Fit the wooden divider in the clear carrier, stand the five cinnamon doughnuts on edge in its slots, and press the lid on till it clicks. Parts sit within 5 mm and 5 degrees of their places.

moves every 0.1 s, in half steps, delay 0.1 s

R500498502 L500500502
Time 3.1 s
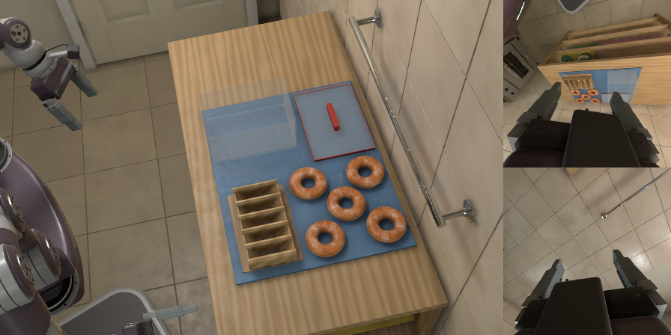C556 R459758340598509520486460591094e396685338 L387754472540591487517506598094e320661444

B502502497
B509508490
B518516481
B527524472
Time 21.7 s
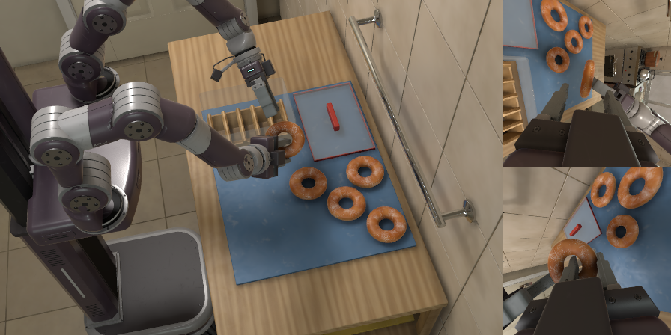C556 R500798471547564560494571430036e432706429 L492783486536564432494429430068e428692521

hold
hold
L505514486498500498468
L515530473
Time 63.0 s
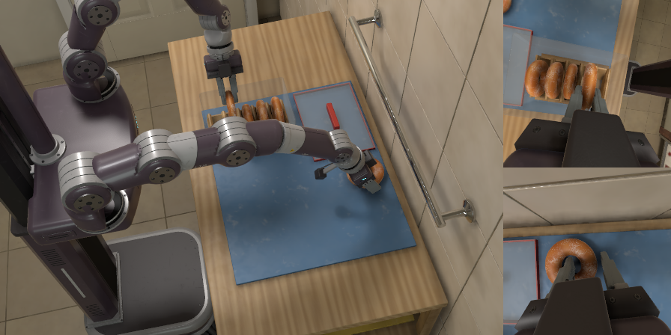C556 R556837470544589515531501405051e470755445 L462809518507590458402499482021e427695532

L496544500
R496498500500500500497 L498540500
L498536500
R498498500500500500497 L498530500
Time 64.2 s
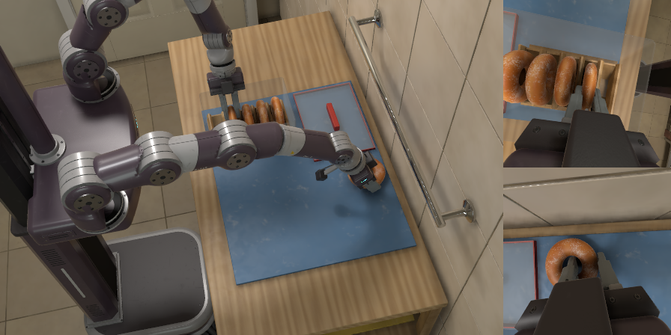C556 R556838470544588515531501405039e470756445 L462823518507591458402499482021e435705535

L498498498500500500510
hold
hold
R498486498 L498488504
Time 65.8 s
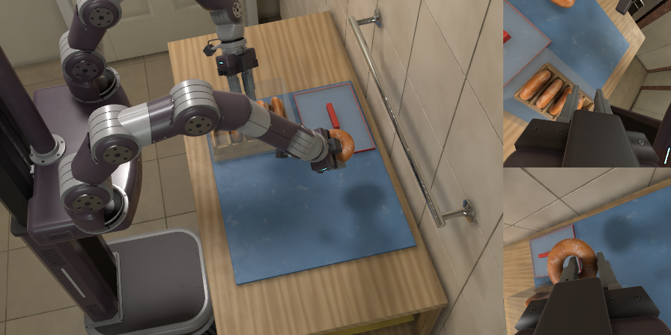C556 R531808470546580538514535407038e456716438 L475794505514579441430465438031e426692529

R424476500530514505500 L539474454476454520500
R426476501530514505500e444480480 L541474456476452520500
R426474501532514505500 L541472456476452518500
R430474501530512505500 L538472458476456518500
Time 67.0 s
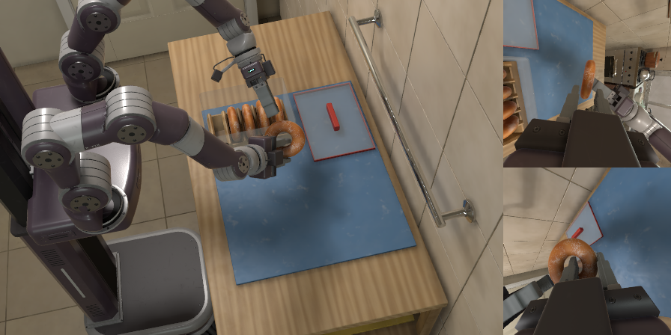C556 R501798470552562559495571430036e428708429 L493784486536564433495429430031e428692521

hold
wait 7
L508512485498500500505
L515526469
L515530467498500498500
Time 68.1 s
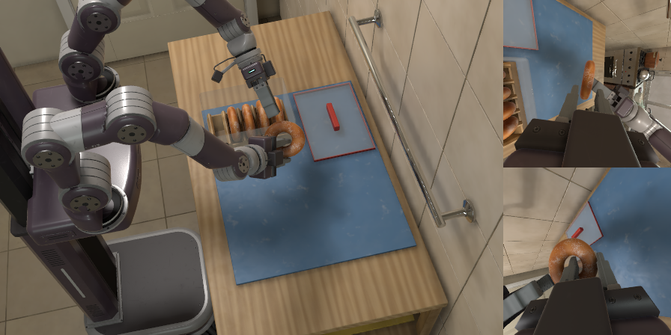C556 R500798470552561559495571430036e428708429 L493785485536564432495429430036e429693521

L513522475498500498500
L506512484
hold
hold
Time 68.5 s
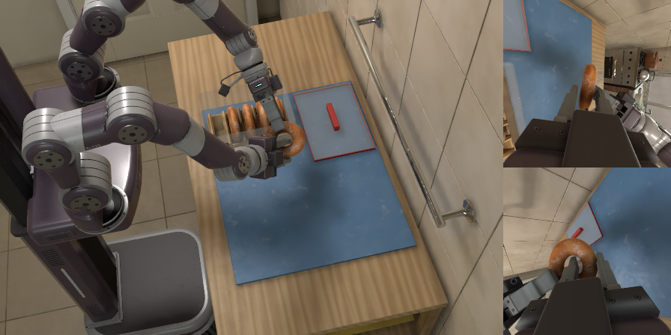C556 R501798470552562559495571430036e428708429 L497790480536563431494428431036e434697518

hold
hold
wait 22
L498498500500500500497
L498498500500500500496
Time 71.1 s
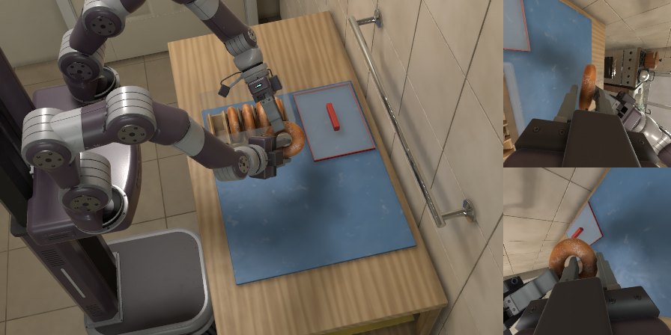C556 R501798470552562559495571430036e428708429 L496790480537563431494428431036e434698518

hold
L498500500500500500497
hold
L498498500500500500497
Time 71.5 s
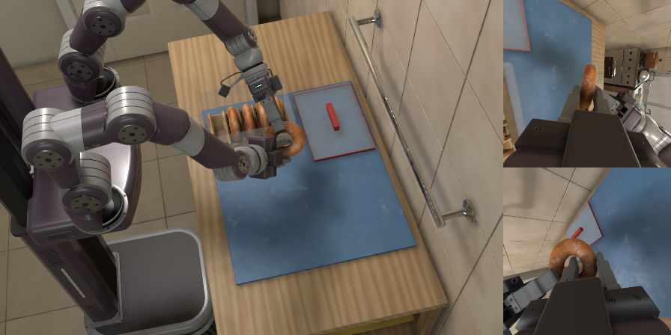C556 R500798470552562559495571430036e428708429 L496790480537563431494428431029e434698518

hold
L496498502500500498497
hold
L498498500
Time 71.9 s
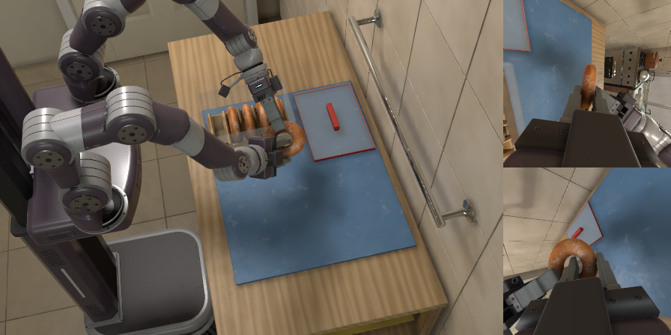C556 R500798470552561559495572430036e428708429 L496790480537563432494428431024e434698518

hold
L498498500
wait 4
L498498502
hold
hold
R498498500500500500523
hold
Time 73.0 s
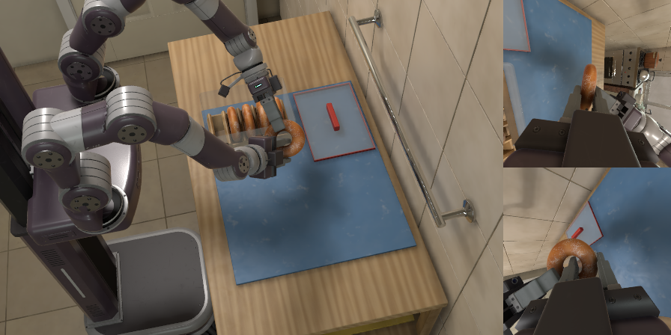C556 R500798471552562559495571430037e428708429 L496790480537563431494428431025e434698518

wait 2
L498498500500500500497
hold
R496496498
R489488491e496484496 Le500502500
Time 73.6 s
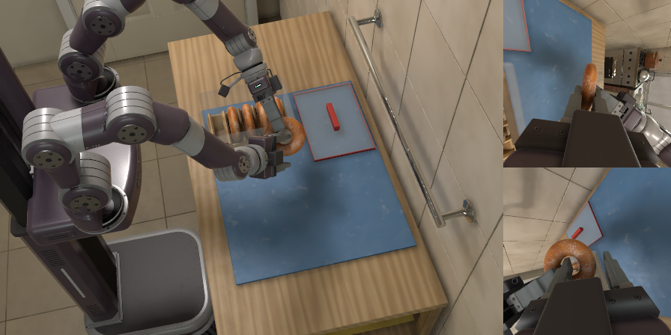C556 R501798470552562559495571430060e428708429 L496790480537563432494428431022e434698518

R480478480e493470491 Le500502502
R477468466496500500500e491460485 Le498502500
R480468456492498501500e492456483 L496496502500502500497e498502502
R498482458484494500500e503468488 L485498511505510494496
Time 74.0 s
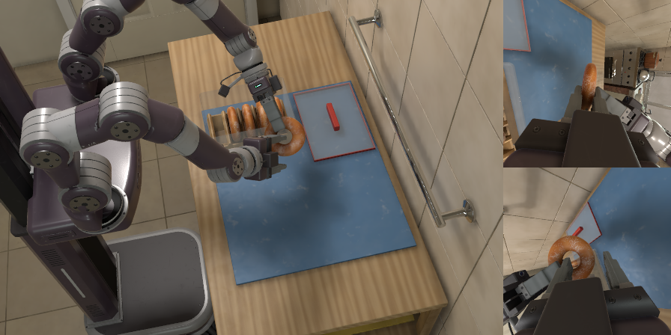C556 R497793465552563558495570429060e426700426 L496790480537563431494428431022e433698518

R518498462478492500500 L470500521511520491508
R526506464474492501500 L459500530516530485508
R526508462474492501500 L450500537520538484500
R526504462474492499500 L444498541522542482500
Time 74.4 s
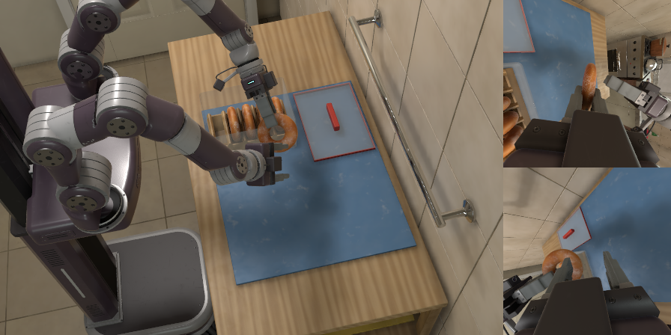C556 R500793456548572550499557418060e430697425 L490790485530566431476436428021e431695522

R526504462474492499500 L442498540522544482500
R526504462474492499500 L444500541524544482500
R528506463474492499500 L444502543524542480500
R528506463474492499500 L445500543522542480500
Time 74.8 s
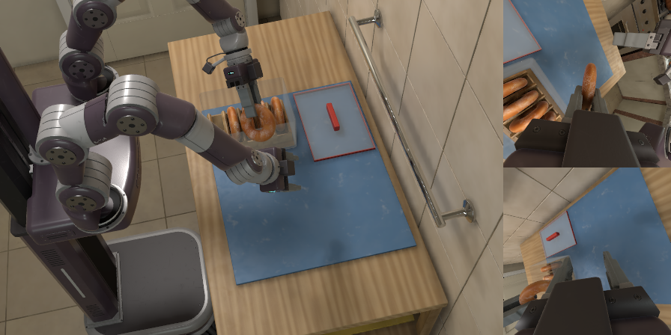C556 R506794449546580540504543410060e434696425 L479790493520572434448451430021e427692524

R526504462474494499500 L444500543522544482500
R526504462474494497500 L445500545524544482500
R526504462474492497500 L445502545524542482500
R524504464474492499500 L445500545524542482500
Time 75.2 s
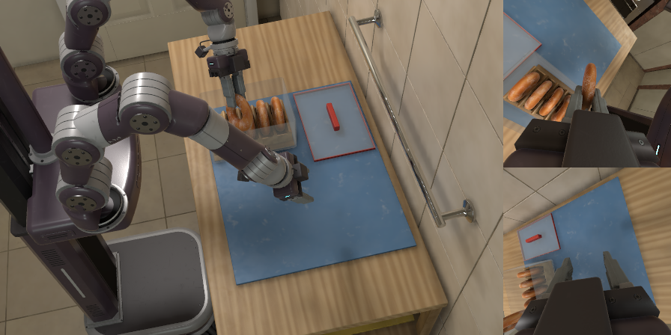C556 R512796441544586526510524404060e440695424 L468790502512580441422471445021e420688527

R521504466476494500500 L445500543524542482500
R519504472480494500500 L452500539522538484500
R517502476484496500500 L458500534518534486500
R512502481486498499500 L467500527515526489500
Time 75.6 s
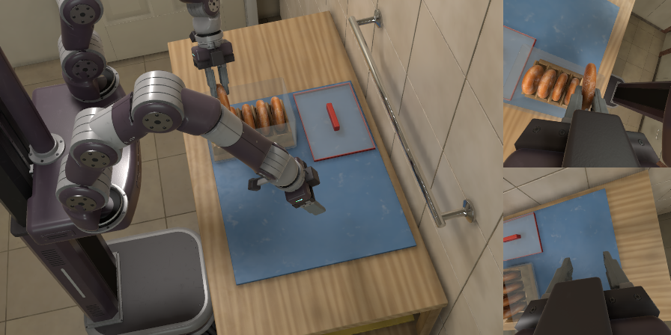C556 R518797433542590512516506401060e446695425 L456791512507588453405492470021e412683527

R507500487490498499500 L474500520511520491500
R503500492494498499500 L485498511
hold
hold
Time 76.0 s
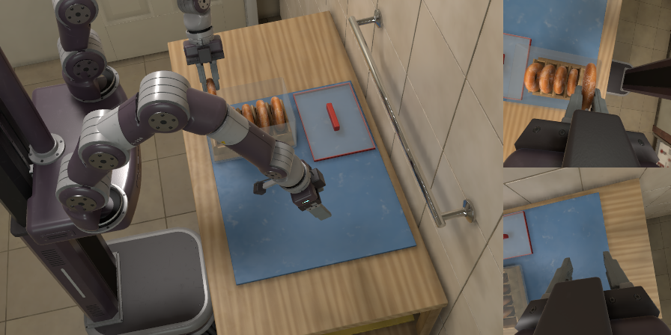C556 R520797430543590508517500401060e447695425 L452791516507590457402499481021e409682527

hold
hold
R496498500
hold
R496498500
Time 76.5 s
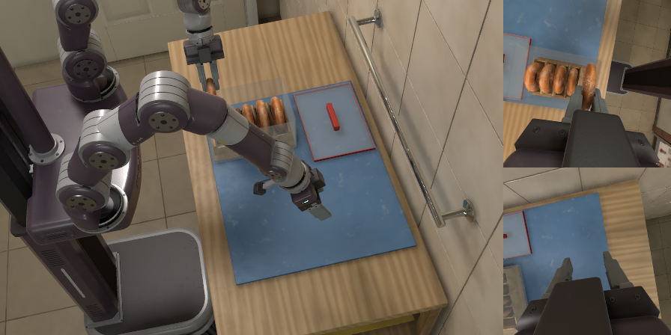C556 R519797430543590507517500401060e447695425 L452791516507590457402498481021e409682527

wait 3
L498514502502500500500
L498532502502502498500
L498550500
L500560500
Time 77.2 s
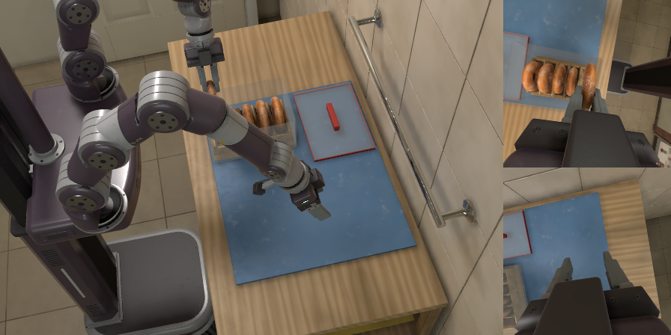C556 R519797430543590507517500401060e447695425 L452794516506591458402499482021e412684528

L498564502
L498564502
L498556502
L498548500
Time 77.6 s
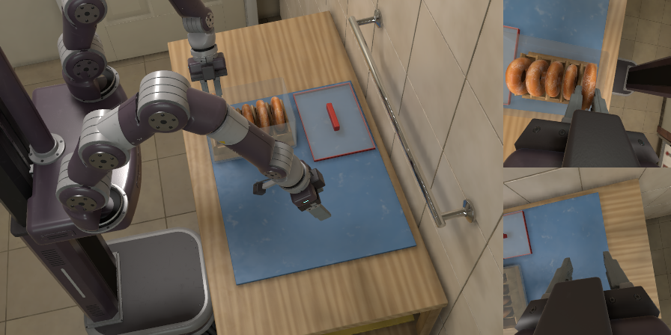C556 R519797430543590507517500401060e447695425 L452810516506590458402499482021e423694532

L498542500
L498538500
L498534502
L498530502
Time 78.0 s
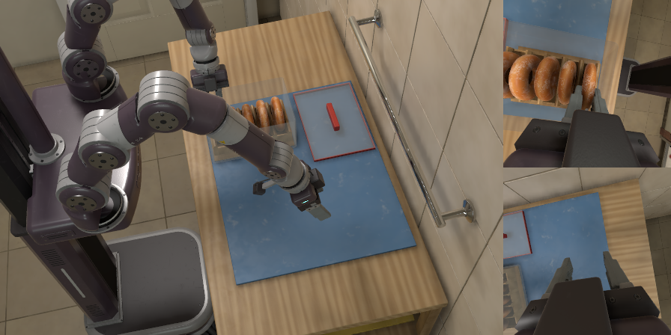C556 R519797430543590507517500401060e447695425 L452818516507590458402499482021e428700533

L498516500
hold
L498498500
hold
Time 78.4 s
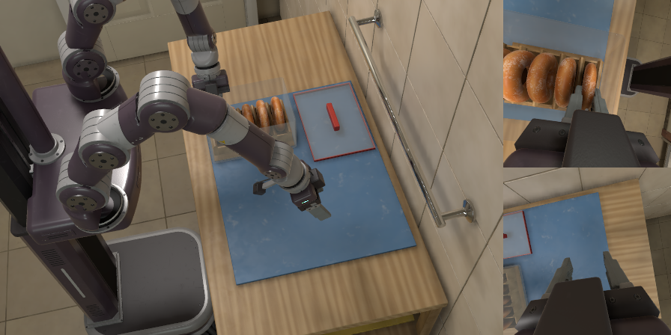C556 R519797430543590507517500401060e447695425 L452823516507590458402499482021e430703534

L498500500500500500515
L498498500500500500510
hold
hold
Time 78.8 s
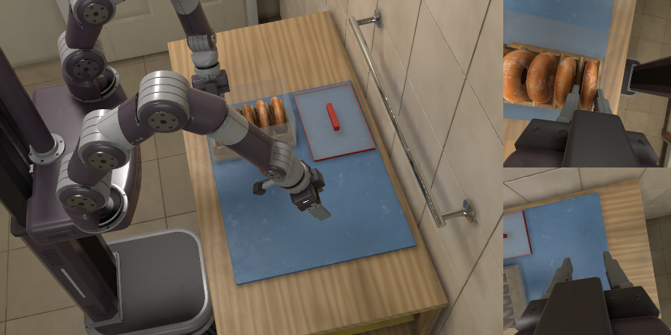C556 R519797430543590507517500401060e447695425 L452823516507590458402499482031e430703534

L498494502
L497474510
L494448516
L495428512
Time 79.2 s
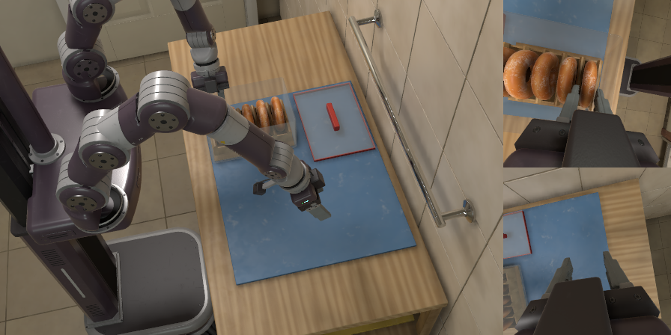C556 R519797430543590507517500401060e447695425 L452817518507590458402500482031e426699535

L496418504
L498430500
L498450498
L498474500
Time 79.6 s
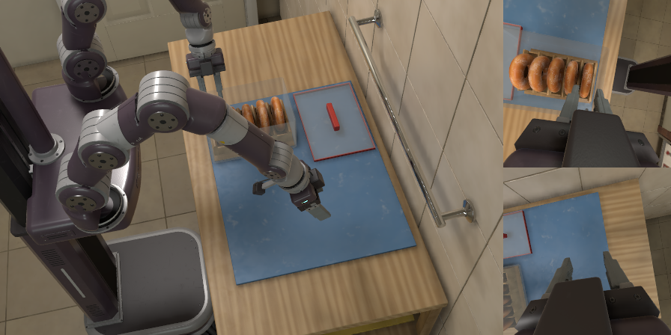C556 R519797430543590507517500401060e447695425 L451804519508591458402500482031e419690532

L498490500
hold
L498498500500500500500
hold
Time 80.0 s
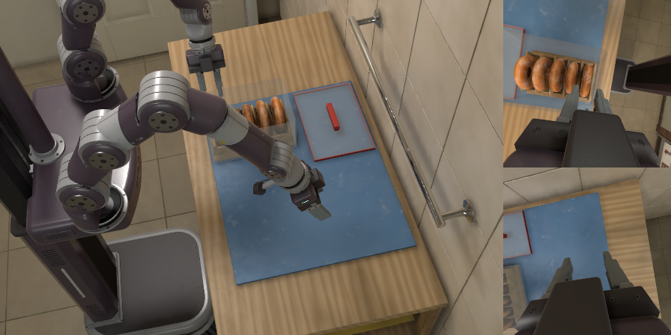C556 R519797430543590507517500401060e447695425 L451801519507591458402499482031e417688531

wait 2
L518500502509514491540
L538498504518528480540
L550498505527540471540
L558496506534550465525
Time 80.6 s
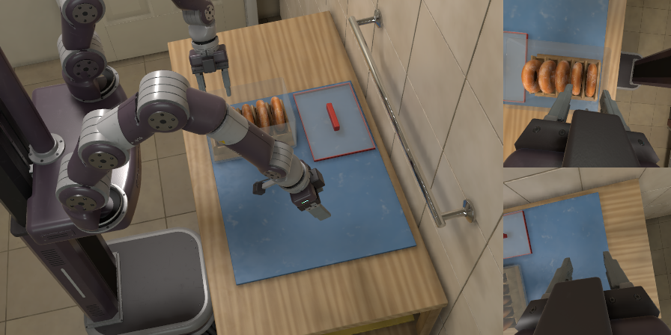C556 R519797430543590507517500401060e447695425 L455802519509593463401507493069e417688530

L560494506538554464500
L558494506540554464500
L556494506542556466500
L556494508543556468500
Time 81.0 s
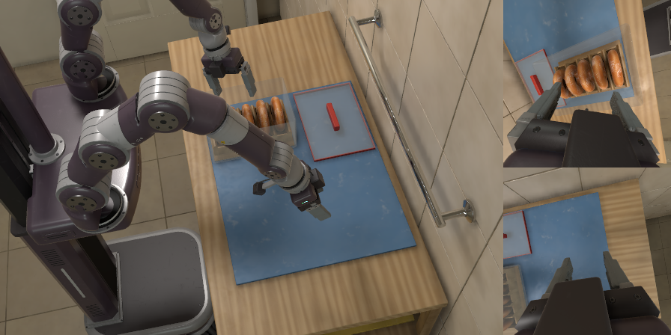C556 R519797430543590507517500401060e447695425 L470801521525595485414530541094e418688522

L558494508545554468500
L558492506547552471500
L560490506549552473500
L562490506551552477500e524516480
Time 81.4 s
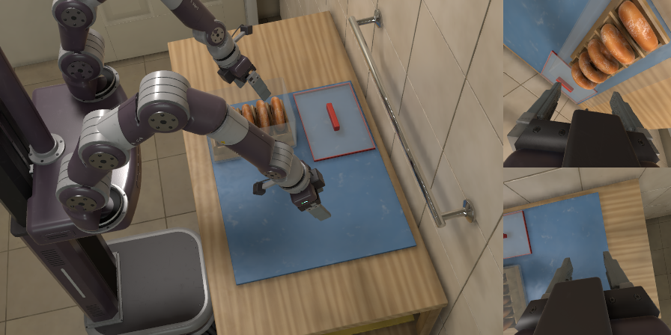C556 R519797430543590507517500401060e447695425 L481801522541591500442526577094e419690519

L564490506552546483500
L564490506552540487500
L564492504545532492500
L562492504538524498500
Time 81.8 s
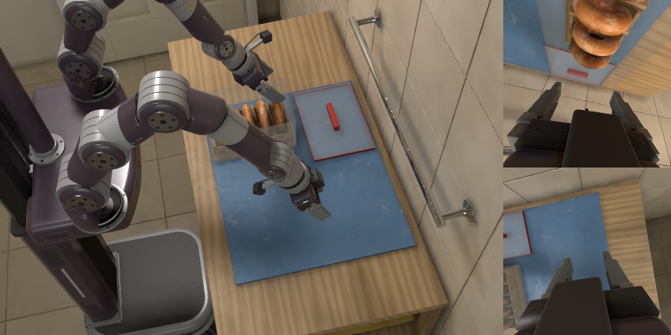C556 R519797430543590507517500401060e447695425 L497799523556581517479494598094e428694514

L560494504532516505500
L560496504525510511500
L560504504513506513500
L558512502503500514500
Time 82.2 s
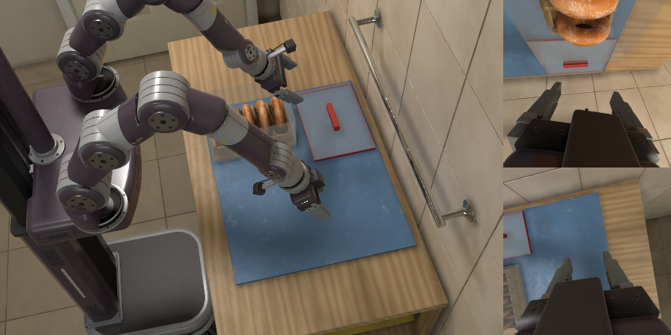C556 R519797430543590507517500401060e447695425 L511799524554579527491473596094e437699511

R498498502 L554522499493494513500
L548534499483492512500
L540546498475490510500
L530556499471488507500
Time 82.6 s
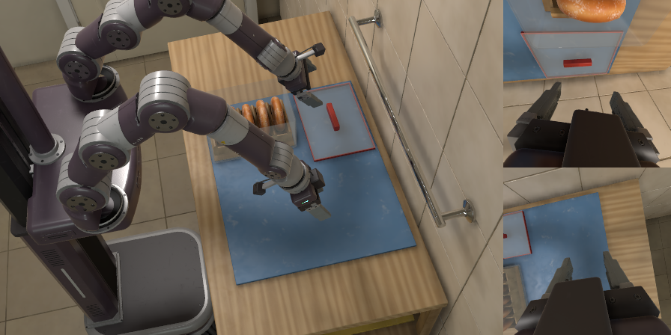C556 R519797430543590507517500401060e447695425 L523805524545586523489479597094e446710513

L520562500470488503500
L516562502472488499500
L512552503482492496500
L508540503494496497500
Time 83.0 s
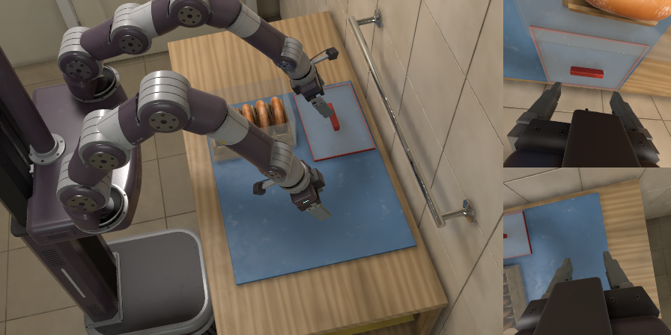C556 R519797430543590507517500401060e447695425 L528819524541591509481498598094e451721517

L504522502
hold
hold
L496498502
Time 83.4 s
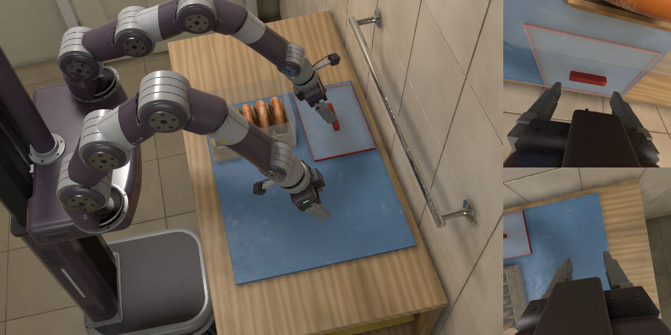C556 R519797430543590507517500401060e447695425 L529823524541591509480499598094e453724517

L498502502
L510522505
L519542508
L521546508
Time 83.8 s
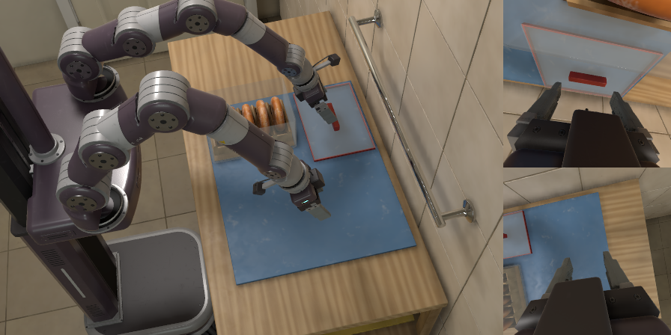C556 R519797430543590507517500401060e447695425 L530825524541591509480499598094e453726517

L520542506498502498500
L516538504
L512530503
L508516501
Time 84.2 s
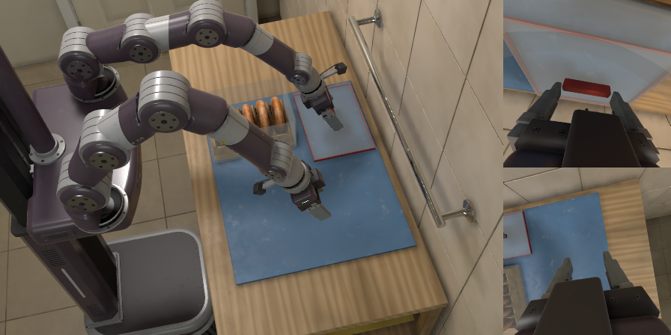C556 R519797430543590507517500401060e447695425 L534835526541591508481500598094e456738519

L502504500
hold
hold
L498498500500500500460
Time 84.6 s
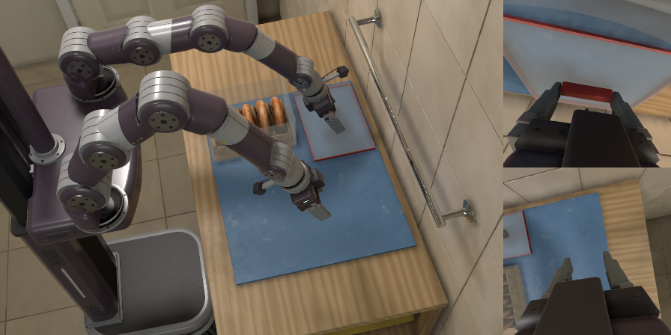C556 R519797430543590507517500401060e447695425 L535837526542591508481500598094e457741519

L498498500500500500460
L498498500500500500460
L498498500500500500490
L496498502500500500490
L496498502500500500490
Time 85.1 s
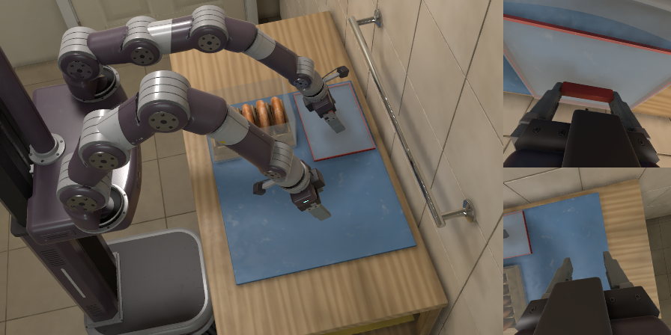C556 R519797430543590507517500401060e447695425 L535837526542591508481500598089e457741519

L498484500
L498458500
L494428499
L484408498
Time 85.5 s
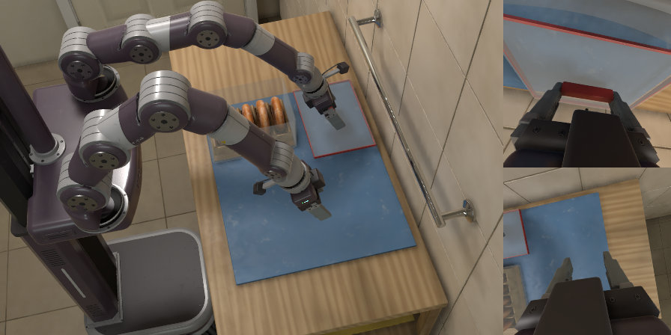C556 R520797430543590507517500401060e447695425 L535832526542591508481500598089e456737519

L474398495500498500500
L466396495500496500500
L458410496500488502500
L448432497500476502500
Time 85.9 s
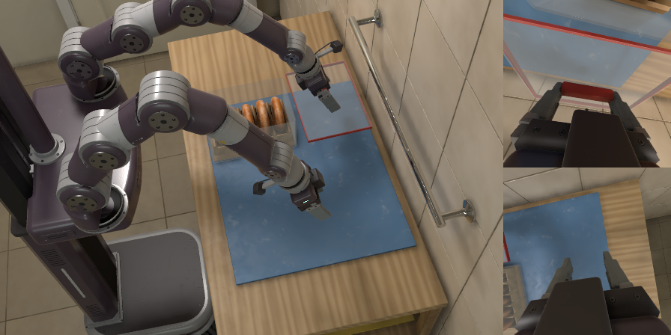C556 R519797430543590507517500401060e447695425 L529809525542590510477500597089e448714517

L446458497500468502500
L450480497500464500500
L454494497500462500500
L454500497500462500500
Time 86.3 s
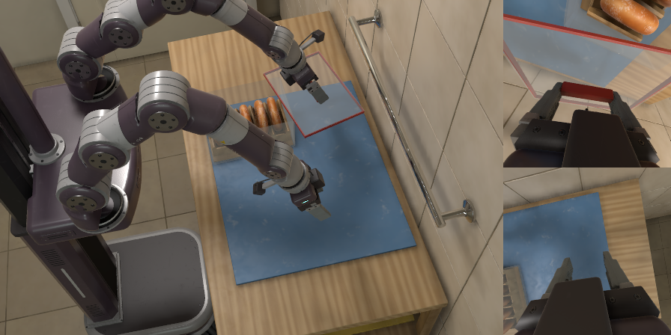C556 R519797430543590507517500401060e447695425 L518803524538590519452501588089e443706514

L452500497500464502500
L450498497500464502500
L450498497500462500500
L452498495502462500500
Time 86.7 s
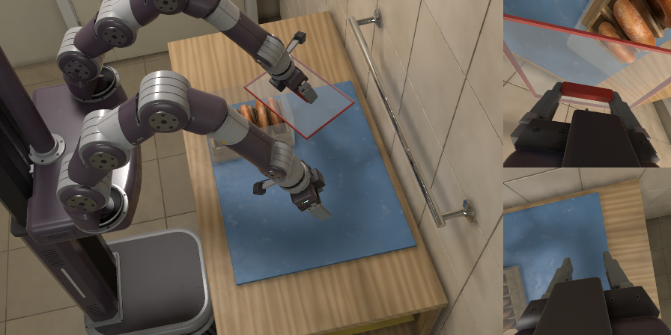C556 R519797430543590507517500401060e447695425 L508804523531591529430501571089e440703510

L452500497502464502500
L452498497500464502500
L452498497500464500500
L452498495500464500500
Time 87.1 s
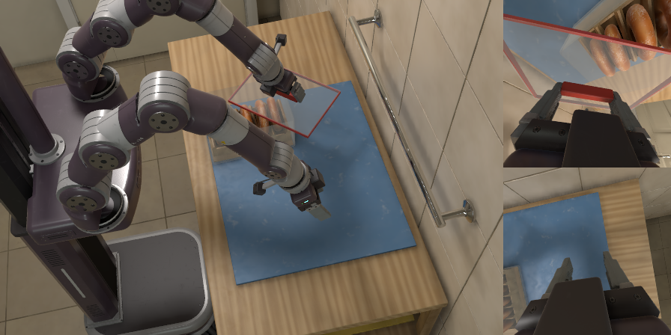C556 R519797430543590507517500401060e447695425 L498804523522590537413501549089e438701507

L450500495500462500500
L450500495500462502500
L450498497500464502500
L452498497500464500500
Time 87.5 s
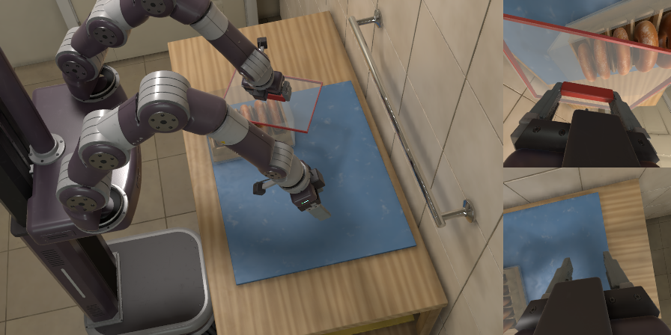C556 R519797430543590507517500401060e447695425 L489804522512590541404501527089e436700506

L452498495498462500500
L450498495498462502500
L452498495500466502500
L456500496500468500500
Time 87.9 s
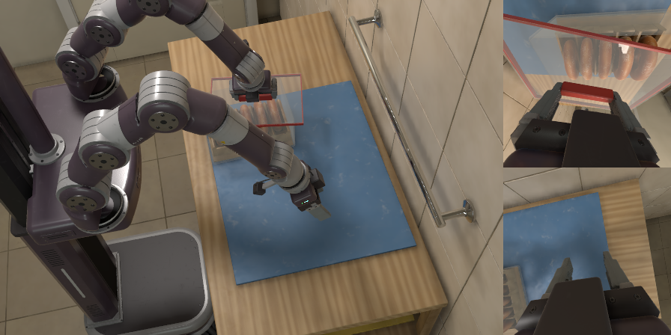C556 R519797430543590507517500401060e447695425 L479804521500591542400501499089e435698505

L464506496500474500500
L478516498500484500500
L488516499500492500500
L494508499
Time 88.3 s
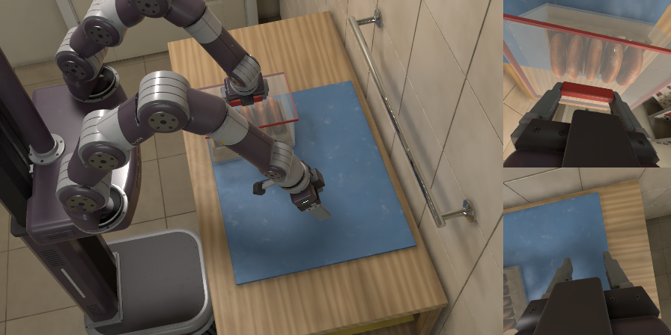C556 R519797430543590507517500401060e447695425 L473806520493591542402501482089e435699504

hold
hold
hold
hold
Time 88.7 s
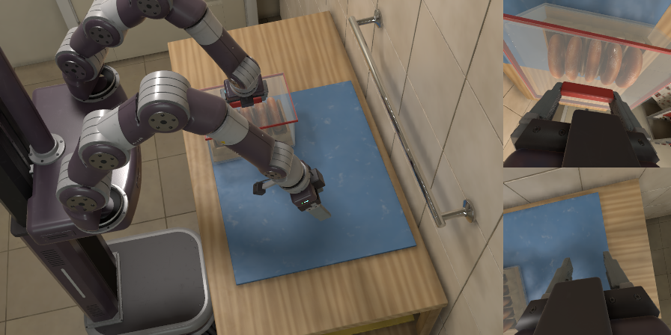C556 R519797430543590507517500401060e447695425 L473807520493591542402501482089e435699504

hold
hold
L494498501498496502500
L492498501498494502500
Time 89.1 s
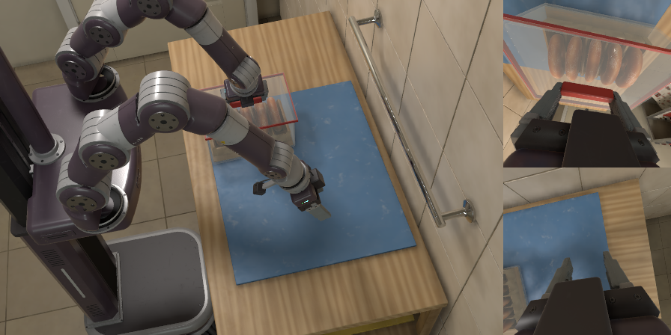C556 R519797430543590507517500401060e447695425 L473807520492591541402500481089e435699504

L494498501
L496498502
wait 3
L496500502
L496502502
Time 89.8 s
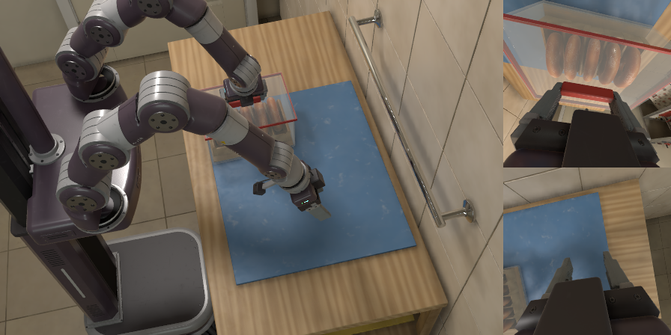C556 R519797430543590507517500401060e447695425 L472807520491591541402500479089e435699504

L496506500
L498508500
L498508500
L498506502
